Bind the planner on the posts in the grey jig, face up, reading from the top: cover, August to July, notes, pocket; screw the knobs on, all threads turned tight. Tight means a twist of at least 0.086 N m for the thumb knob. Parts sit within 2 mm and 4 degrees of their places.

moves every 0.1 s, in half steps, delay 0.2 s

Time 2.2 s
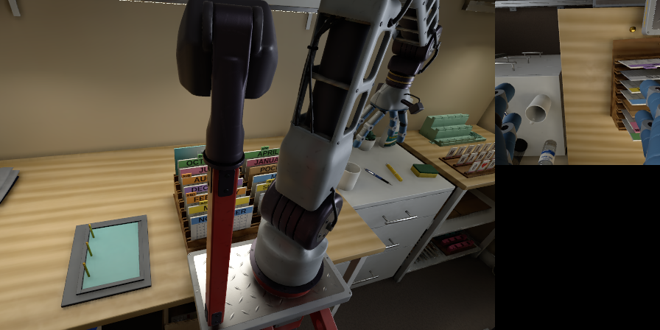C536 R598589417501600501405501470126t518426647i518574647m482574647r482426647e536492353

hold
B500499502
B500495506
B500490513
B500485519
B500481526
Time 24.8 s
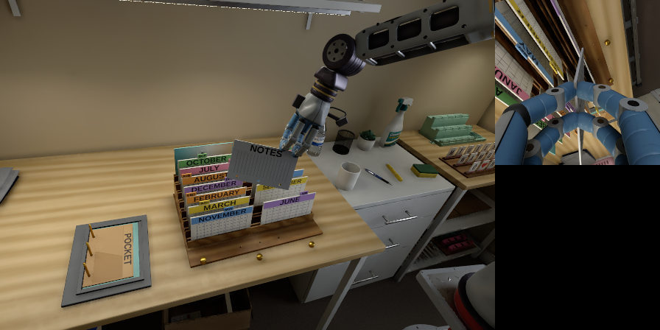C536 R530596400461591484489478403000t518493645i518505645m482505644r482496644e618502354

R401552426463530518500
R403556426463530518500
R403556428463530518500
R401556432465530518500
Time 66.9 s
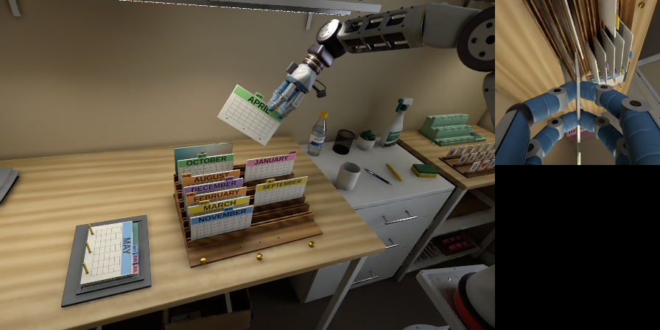C536 R524585441439574473507471404000t519495645i518507645m482507646r482495645e613517382

R400520418469522510500
R406530412468520508500
R412538410470520506500
R416544407470520504500
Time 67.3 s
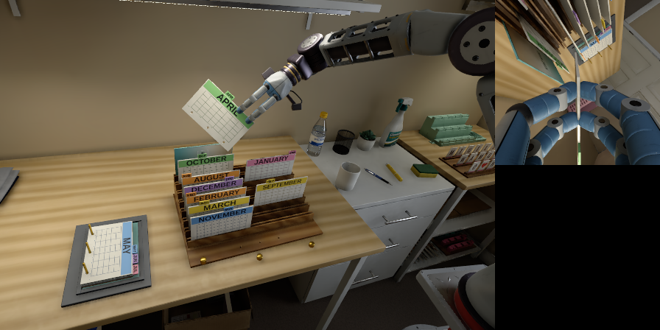C536 R502587425427560468496450414000t519495645i518507645m482507646r482495645e605518377

R417544403472518504500
R420546405472518504500
R420546405472520504500
R420546405472520504500
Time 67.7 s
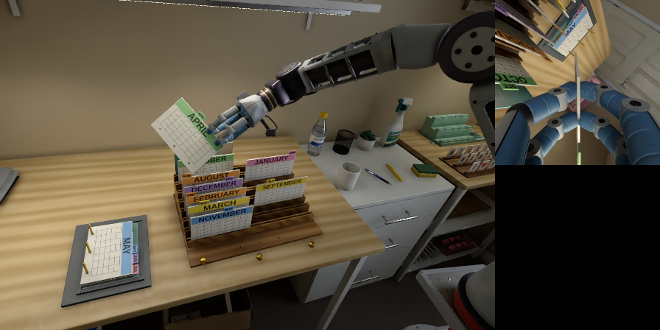C536 R483595405421551466487432428000t519495645i518507645m482507646r482495645e596521371

R420546405474520506500
R422552407472522506500
R424556407472522506500
R426562409470522506500
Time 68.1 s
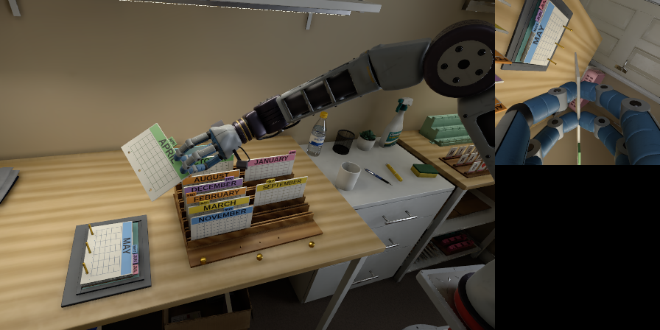C536 R465604385414541469480418446000t519495645i518507645m482507646r482495645e584526363

R428572413468522508500
R433584422468522508500
R444596440469520510500
R455598459469516514500
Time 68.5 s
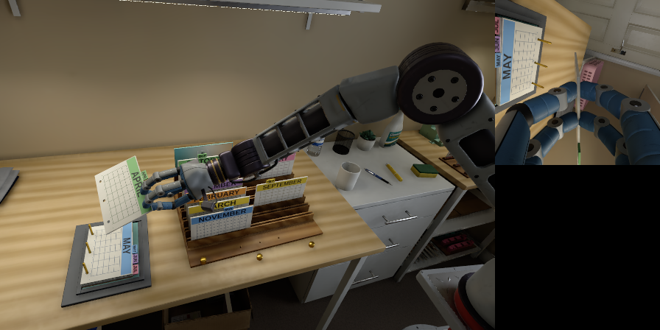C536 R447620365407529477477406474000t519495645i518507645m482507645r482495645e570538355

R472584478477512514500
R487560491485508509500
R496530498492504505500
hold
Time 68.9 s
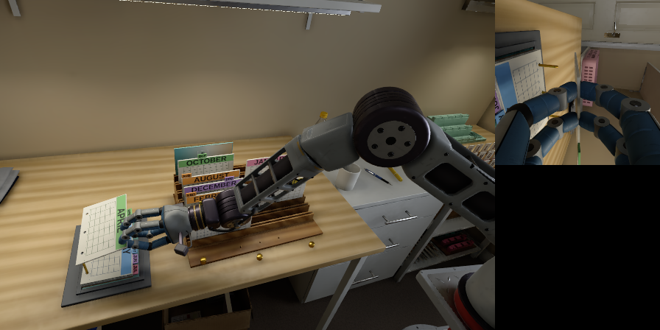C536 R441636359404518481483402492000t519495645i518507645m482507645r482495645e560554353

hold
R500504498502500498500
R498510498504498496500
R498512500
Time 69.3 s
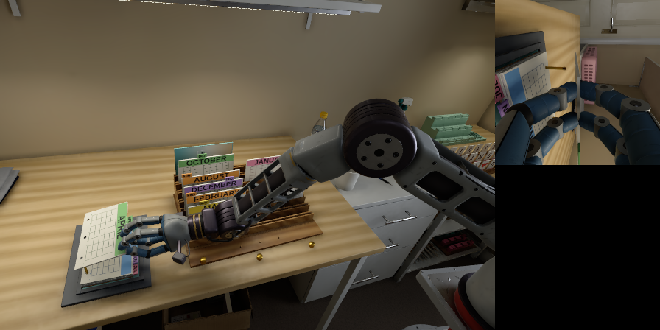C536 R440639359403517482484402494000t519495645i518507645m482507645r482495645e559555353

R500512500
R500512500
R500516500
R500516500
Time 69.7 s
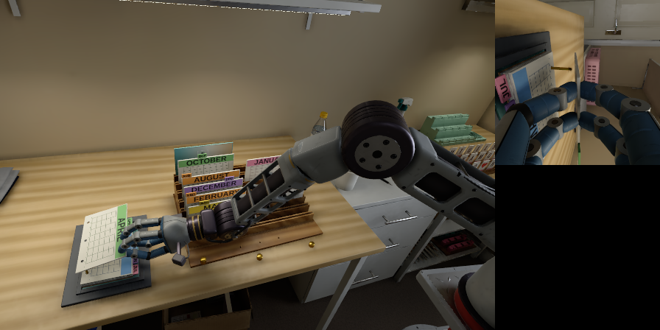C536 R440641359404519481482402492000t519495645i518507645m482507645r482495645e558557353

R500516500
R500516500
R500516500
hold
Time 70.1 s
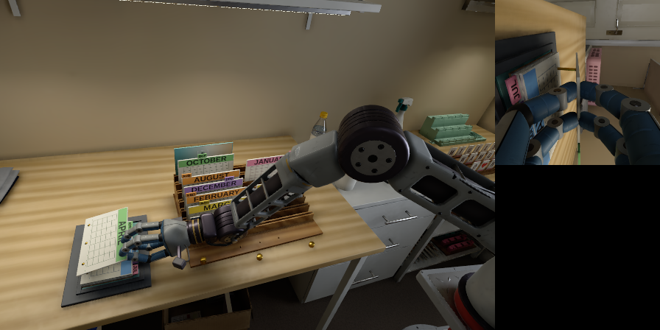C536 R440645359404519481482402493000t519495645i518507645m482507645r482495645e557560354

hold
R500500500
hold
hold
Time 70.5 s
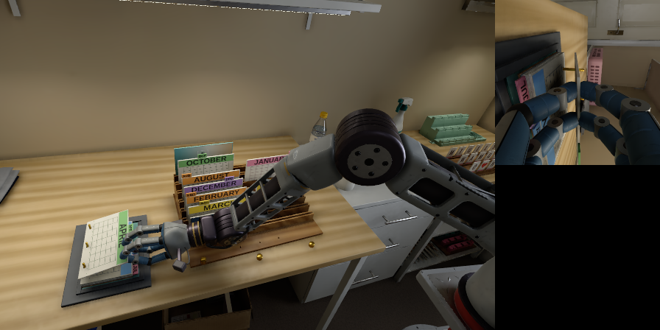C536 R440646359404519481482402492000t519495645i518507645m482507645r482495645e557561354

R500504500i500460470m500461470
R500508500t500521487i500468479m500468479r500530480
R500508500t500508497i500488495m500488495r500511495
Rt500499500i500500501m500500501r500501500
Ri500501500m500501500r500500499
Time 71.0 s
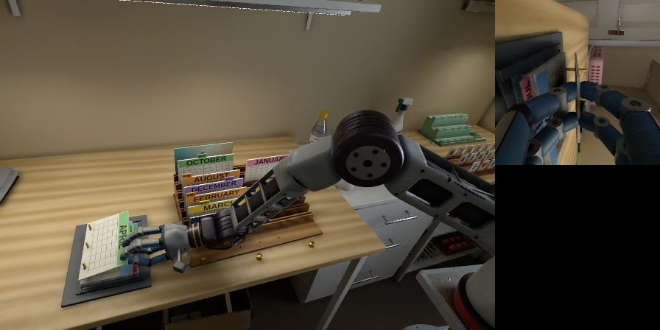C536 R440648359404519481482402492000t519495646i518507646m482507646r482494646e557562354

Rt500500499r500500499
Rt500500499i500500499m500500499r500500499
Rt500498499i500502499m500502499r500498499
Rt500495500i500505500m500505500r500495500
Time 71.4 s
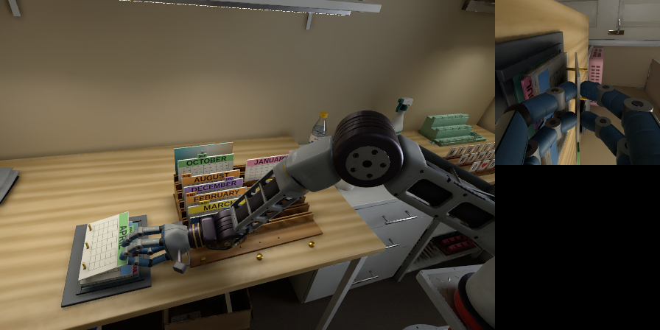C536 R440648359404519481482402492002t519492646i518510646m482509646r482491646e557562354

Rt500494500i500506500m500505500r500494500
Rt500496501i500503501m500503501r500496501
R502498500
R518496503
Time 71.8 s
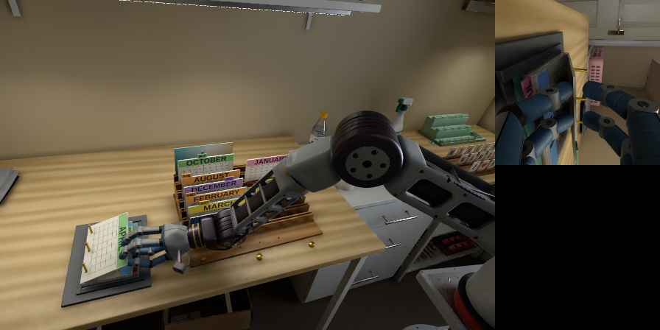C536 R440648359404519481482402492012t519487646i518515646m482513646r482486646e557562354

R539492507502500500500t500504499i500494498m500494498r500506498
R552480505504496496500t500508497i500489496m500489496r500510496
R556462496507490491500t500499500i500501500m500501500r500499500
R561446484519476481500r500496502
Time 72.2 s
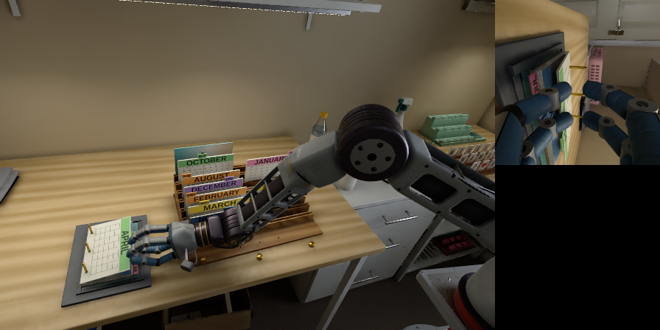C536 R449644360404521480481402490001t519491645i518508644m482507644r482492644e559556355

R565438478530464472500
R565438490538458471500
R565446506542456473500
R564454524542456475500
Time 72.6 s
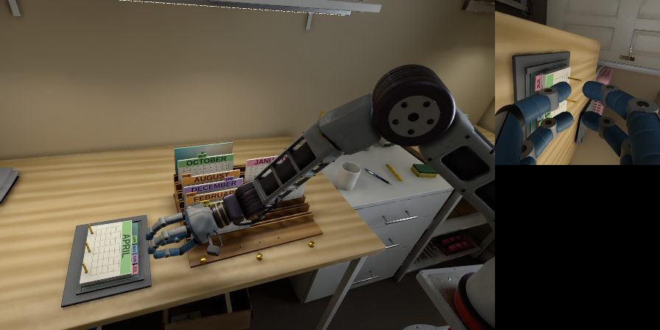C536 R463632356417544464470413461012t519486646i518514646m482513646r482487646e571536356

R561460536543456477500r500499500
R557470548545458477500
R556476554547458477500
R556482558549458477500
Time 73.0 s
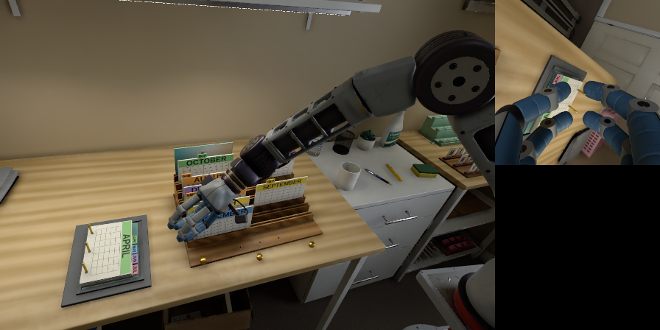C536 R475626363436566460474432431013t519486646i518514646m482513646r482486646e582525357

R556486558549460477500
R554486561551460479500
R554486561551460479500
R554488561551460479500
